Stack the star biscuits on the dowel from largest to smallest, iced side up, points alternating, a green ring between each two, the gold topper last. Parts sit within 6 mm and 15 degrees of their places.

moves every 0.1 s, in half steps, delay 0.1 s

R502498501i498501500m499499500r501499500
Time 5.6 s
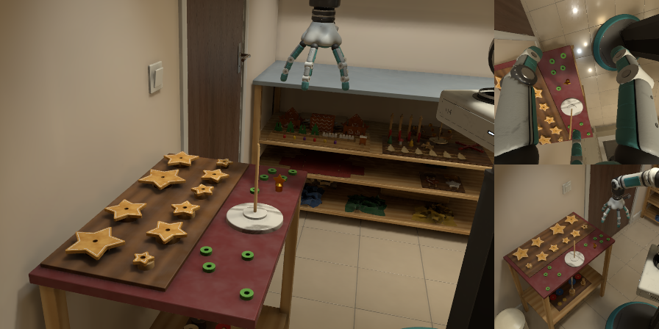C523 R550565562500600500514500401158t500410647i585472647m553573647r447573647l415472647e629451524

Ri494502501m496495501r504495501
Ri487504504m489485505r508489504
Ri486505504m489485505r508488504
Ri487504503m489484504r508489503
Ri491503501m489484502
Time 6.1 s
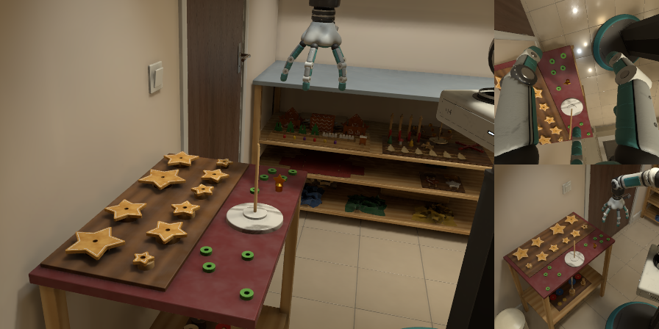C523 R550565562500600500514500401145t500410647i573476650m543560651r455562650l415472647e629451524

Ri494502500m489484501r504495500
Ri494502500m489485500r503495500
Ri494502499m489485499r503495499
Ri495502499m489485498r503496499
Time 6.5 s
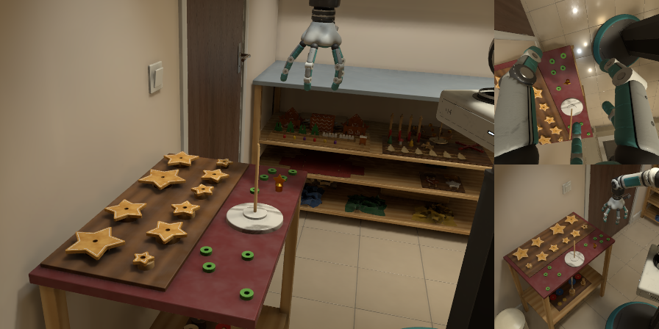C523 R550565562500600500514500401126t500410647i565479651m532544652r459556651l415472647e629451524

Ri495502499m489485497r503496499
Ri495502499m489485496r504495499
Ri494502499m489486495r504495499
Rt500499500i495501499m490486494r504495499
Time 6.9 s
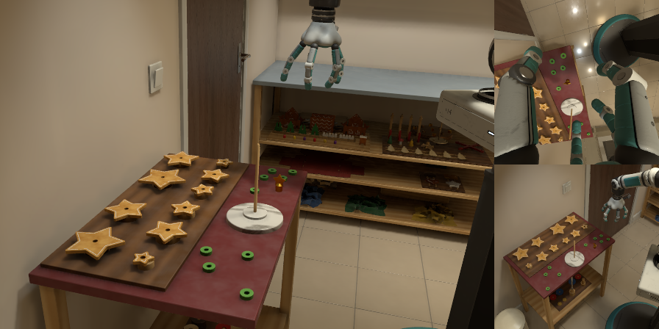C523 R550565562500600500514500401108t500410647i559481649m519526650r463551650l415472647e629451524

Ri495501498m490487493r503496498
Rt500498500i495501498m491488493r503496498
R504498500m492489493
Rm493490494
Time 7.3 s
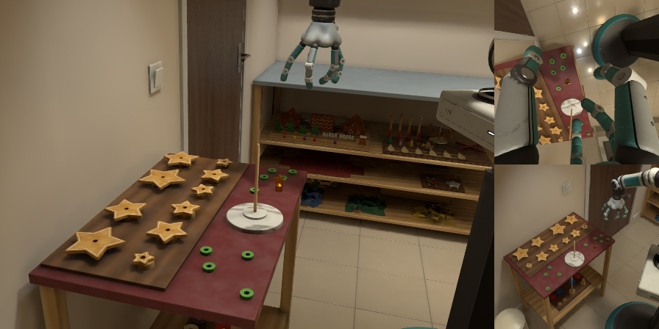C523 R550565562500600500514500401091t500409647i552483648m508511642r468545648l415472647e629451524

Rt500499499m493491494
Rm494491495
Rm494491494
Rm495492494 B501501500
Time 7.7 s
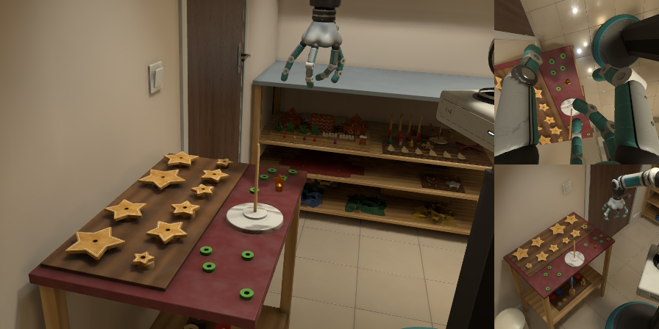C523 R550564562500600500514500401082t500407646i550483647m500500636r469543647l415472647e629451524

B505507500
B513517500
Rm499499499 B521529500
B528539500
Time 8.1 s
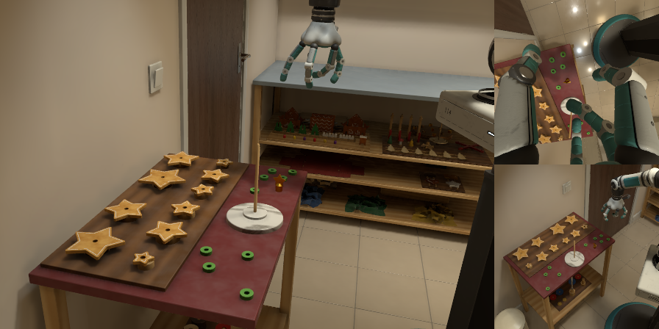C523 R548564558500600499514499401088t500407646i550483647m495492630r469543647l415472647e626451516

B533545500
B535548500
B535549501
B533546501
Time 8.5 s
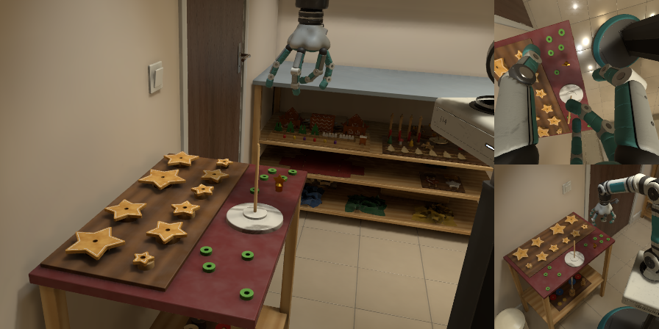C523 R536565535500600500514500401088t500407646i550483647m495492630r469543647l415472647e614451494

B529539500
B523531500
B515521500
B507509500
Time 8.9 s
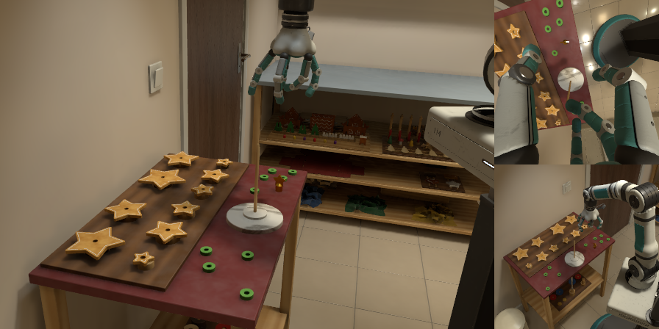C523 R526565517500600500514500401088t500407646i550483647m495492630r469543647l415472647e606451479

hold
hold
hold
hold
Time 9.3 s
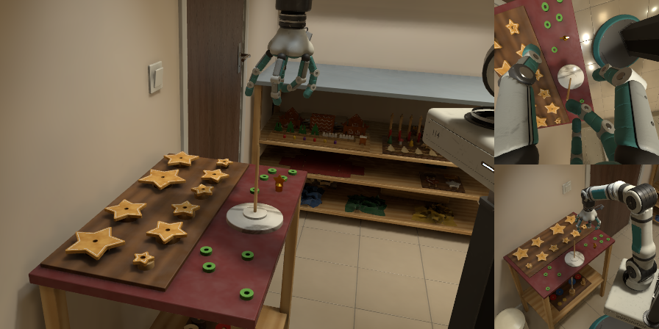C523 R526564517500600500514500401088t500407646i550483647m495492630r469543647l415472647e605451479

hold
hold
hold
R502496501503498502500
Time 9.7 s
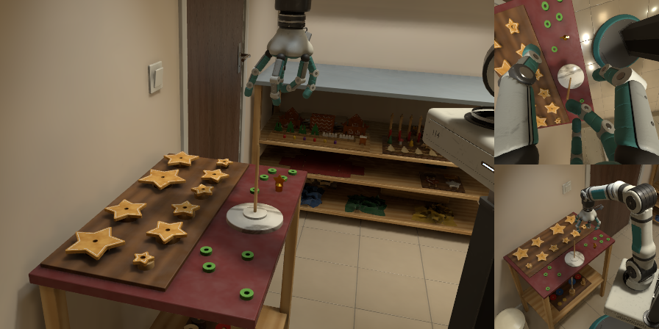C523 R526565516500600500514500401088t500407646i550483647m495492630r469543647l415472647e605451478

R501492498509494505500
R501490498512492507500
R500488500515490509500
R498486499520486513500
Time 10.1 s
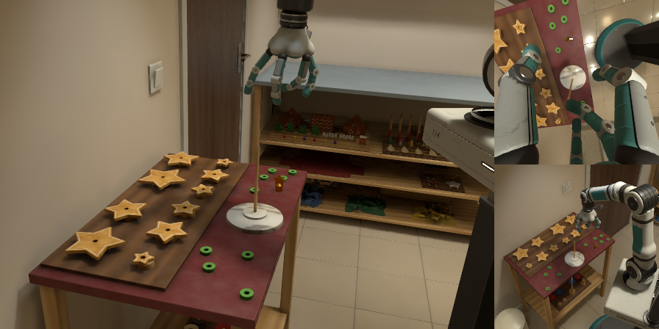C523 R525563517497600505518506402088t500407646i550483647m495492630r469543647l415472647e608450477

R497484498523484516500
R496484500525482517500
R492486502524482519500
R488488504522480521500
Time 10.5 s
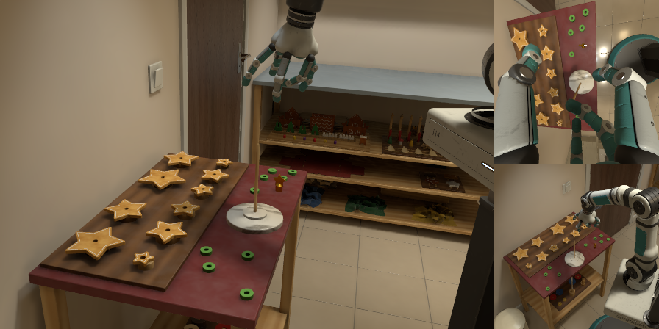C523 R524560517483596522528527408088t500407646i550483647m495492630r469543647l415472647e617448471

R482490506522478521500
R476496509522478521500
R468502513521478520500
R455512520516474519500
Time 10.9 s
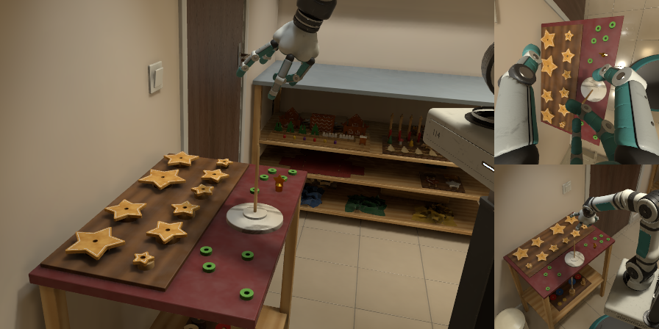C523 R519558518466588532536544418088t500407646i550483647m495492630r469543647l415472647e621447470

R444522527514472520500
R434536532509472520500
R424546536506472518500
R422554539502472515500
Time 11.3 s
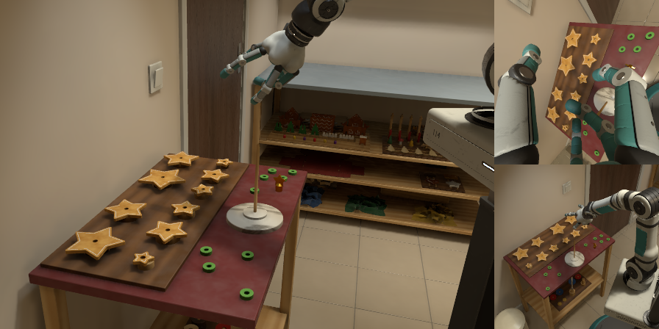C523 R507563523448579532544557431088t500407646i550483647m495492630r469543647l414472647e612449474

R422560539499474513500
R428564538494474513500
R432570538493474512500
R438574537491476511500
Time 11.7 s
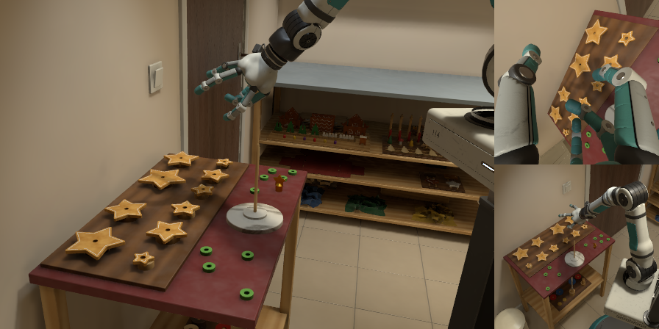C523 R489576530435573520551562440088t500407646i550483647m495492630r469543647l414472647e593456486

R440576536490476513500
R441578534490476513500
R443582536490476513500
R444584534490474513500
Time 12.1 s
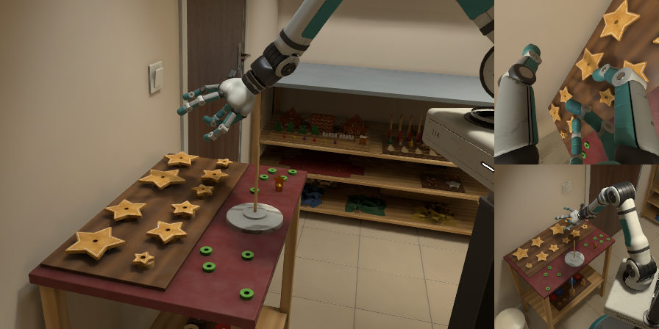C523 R475593536427569502557562446088t500407646i550483647m495492630r469543647l414472647e576471500

R445584532490474513500
R448580531492474514500
R451576531493476515500
R458564526496480514500
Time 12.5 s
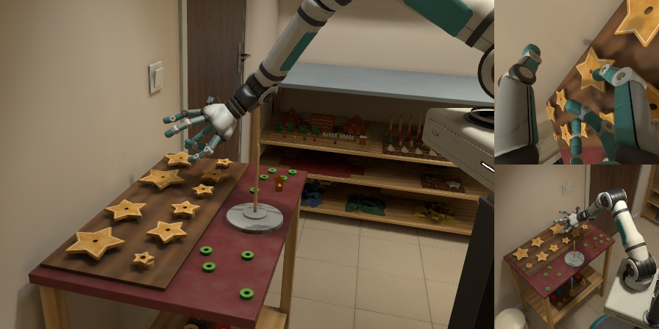C523 R463611542424562481562563453088t500407646i550483647m495492630r469543647l414472647e565495514

R467550520500482512500
R477532514501488510500
R488518509500492507500
R495506504
